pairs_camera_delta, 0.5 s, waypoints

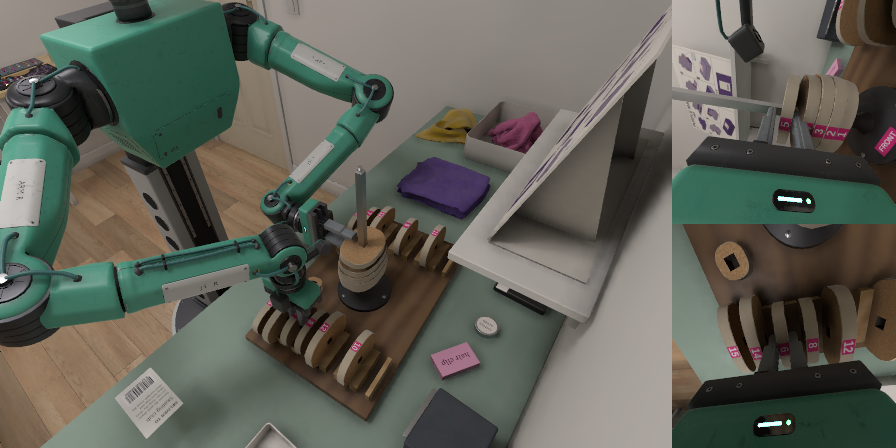R -79 195 812, 7 72 69, 82 35 -46, 15. L 31 36 833, 81 36 -46, 7 72 69, 24. Base. Camera 776, -7 -72 -69

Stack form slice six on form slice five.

R: position x=-1 y=-9 z=-10 rotation rx=-0.1 ry=+0.0 rz=+0.0 grip=-7 | L: position x=-10 y=-6 z=+5 rotation rx=+0.1 ry=+0.0 rz=+0.1 grip=-3 | base forward=+0 left=+0 turn_left=+0.0
